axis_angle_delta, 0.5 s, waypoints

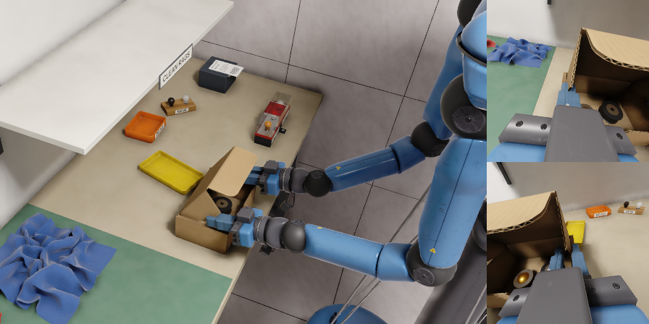R 538 -39 104, 97 5 -22, 5 -100 2, 19. L 535 159 103, 97 -1 -23, -2 -100 -2, 2. Base. Camera 217 1036 1085, 22 -74 -64, -93 -36 11

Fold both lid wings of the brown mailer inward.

right position: -4.7 -0.7 1.9; rotation: -0.93 0.34 0.14 12.3
left position: 0.0 0.0 0.1; rotation: -0.06 -0.91 0.40 0.3; gripper: 0.0
base: 0.0 0.0 0.0
